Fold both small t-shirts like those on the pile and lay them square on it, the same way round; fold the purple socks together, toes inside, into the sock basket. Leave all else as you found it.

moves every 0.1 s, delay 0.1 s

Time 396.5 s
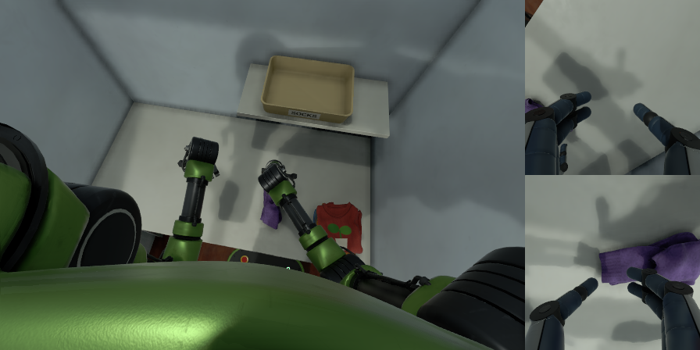C566 R513725337500600500489500401038t500472645i512527646m488527646e553653246 L451699345500600500448500586056t500537646i512464647m488464647e448653245

R495525499495495501500
R495528498495495501500
R497525498496496500500
R499518499
R500511499
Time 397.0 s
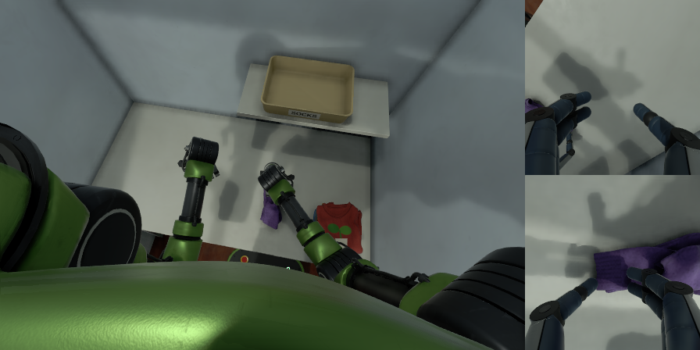C566 R511734337500600493495493400038t500472645i512527646m488527646e551652251 L451699345500600500448500586056t500537646i512464647m488464647e448653245

R500507499
hold
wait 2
R501501499
R501502499
hold
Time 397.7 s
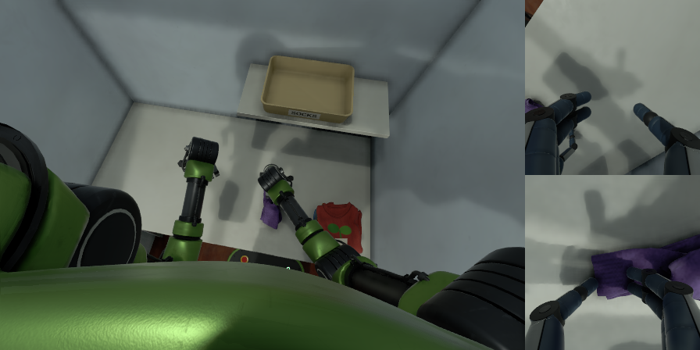C566 R511737337500600493495493400038t500472645i512527646m488527646e550652252 L451699345500600500448500586056t500537646i512464647m488464647e448653245

Rm500499501
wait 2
R501502498t500504500i500496500m500495500
R501502497
R501502496t500504500i500496500m500494500
R501502495t500504500i500496500m500495500
R500501494t500504500i500496500m500495500
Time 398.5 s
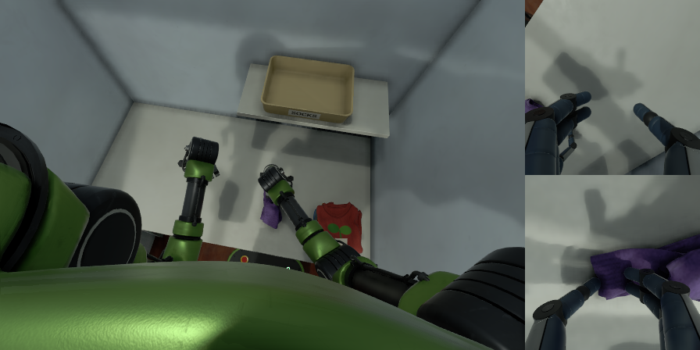C566 R511737336500600493495493400030t500476645i512523646m488524647e550652252 L451699345500600500448500586056t500537646i512464647m488464647e448653245

R500501493t500504500i500496500m500495500
R500501493t500504500i500496500m500495500
R501502493t500504500i500496500m500495500
R501502494t500504500i500496500m500496500
R501501494t500504501i500497501m500496501
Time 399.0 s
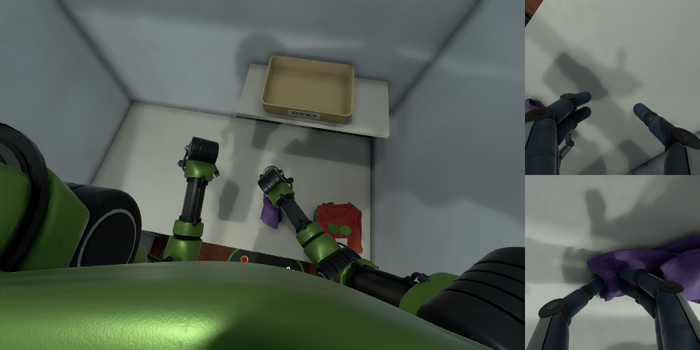C566 R511737334500600493495493400017t500482645i512516646m488517646e551653250 L451699345500600500448500586056t500537646i512464647m488464647e448653245

Rt500504501i500497501m500497501
R500501496t500505500i500497501m500497501
R500502497t500506499i500496500m500496500
Rt500506499i500495500m500495500
Rt500505500i500495500
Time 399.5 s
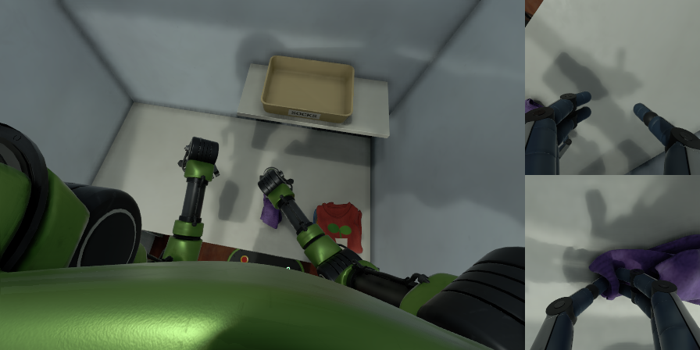C566 R511737334500600493495493400006t500489645i512511647m488512646e551653249 L451699345500600500448500586056t500537646i512464647m488464647e448653245

Rt500505500i500495500m500496500
Rt500505500i500495500m500501500
Rt500506500i500494500
Rt500502499i500494499
Rt500508496i500493497m500494498
Rt500519490i500485493m500485495
Rt500528483i500478488m500478490
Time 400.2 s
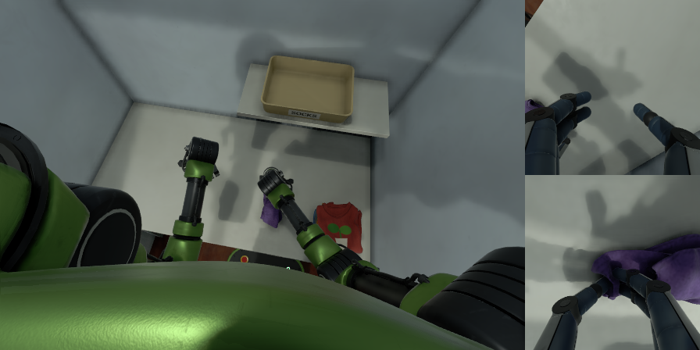C566 R511737334500600493495493400000t500493646i512508647m488510646e551653249 L451699345500600500448500586056t500537646i512464647m488464647e448653245

Rt500529481i500476487m500477489
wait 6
R501498497503500500500
R501494495506501500500
R500490493509501500500
R500487492511501499500m500479490
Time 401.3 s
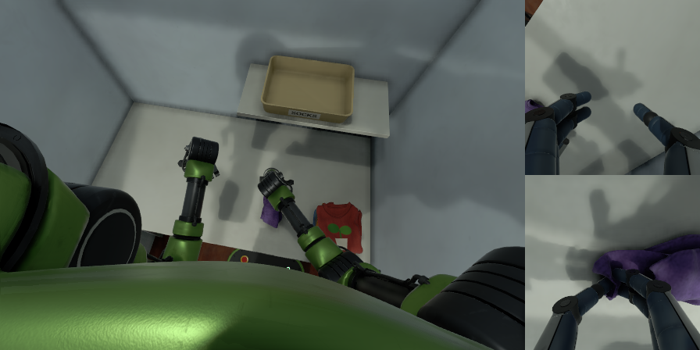C566 R511736332500600497495497400000t500494645i512508647m488510645e553653246 L451699345500600500448500586056t500537646i512464647m488464647e448653245

R500484492513501499500
R500485491514501499500
R500486489515501499500
R500487488516502499500
R500488487516502499500
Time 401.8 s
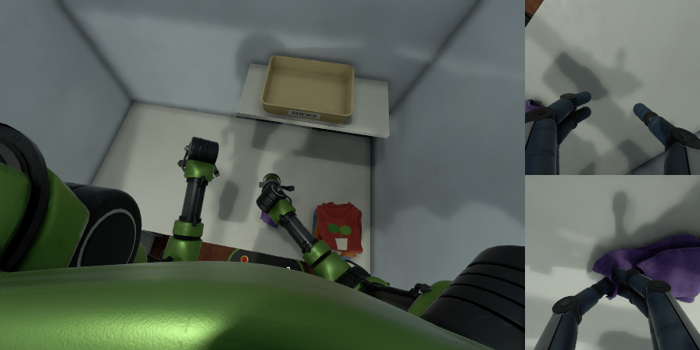C566 R511730330502599517493517402000t500494645i512507646m488509645e559654237 L451698345500600500448500586056t500537646i512464647m488464647e448653245

R500489486517502499500
R500491485517502499500
R500493484518502499500
R500496483518502499500
R500498483518502498500
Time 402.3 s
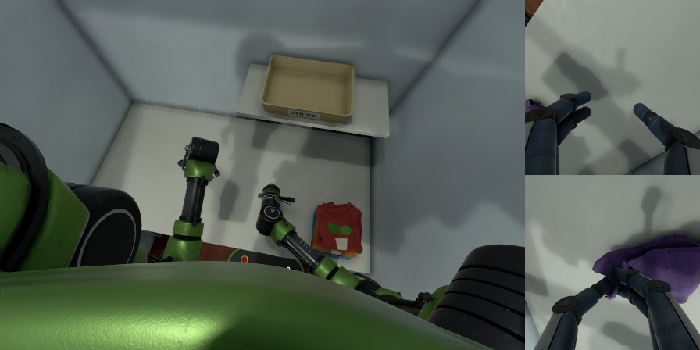C566 R511726324504592539491540409000t500494645i512507646m488509645e566653230 L451699345500600500448500586056t500537646i512464647m488464647e448653245

R499499483518502498500
R499499483518502498500
R499500483518502498500
R499500484517502498500
R499501485516502498500
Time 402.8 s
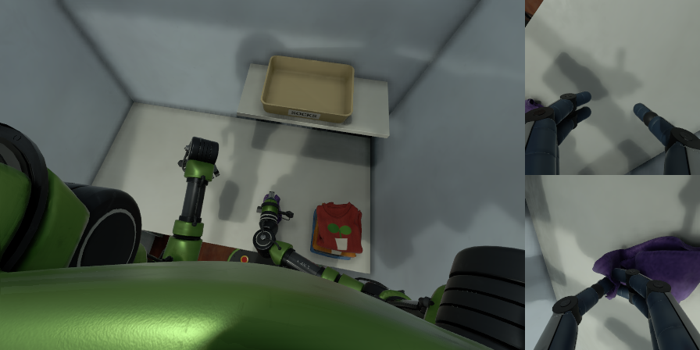C566 R511726318508579561490561421000t500494645i512507646m488509645e569653231 L451699345500600500448500586056t500537646i512464647m488464647e448653245

R499502486515502498500
R499504486513502498500
R499505487512502498500
R499506488511502499500
R499505490510502499500
